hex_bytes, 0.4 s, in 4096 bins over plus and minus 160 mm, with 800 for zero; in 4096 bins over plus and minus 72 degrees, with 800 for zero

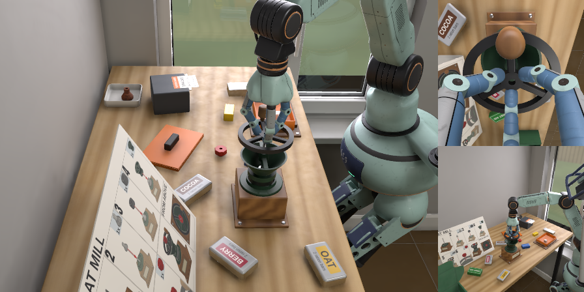R 115 578 838, 0 100 0, 88 0 -47, 21, tips 0 -17 146, 17 9 146, -16 10 146. Base. Camera 792, 2 59 81, 100 -3 0

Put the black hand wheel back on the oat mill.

7EE80988A800800800F40800800800800800800800800800800800800
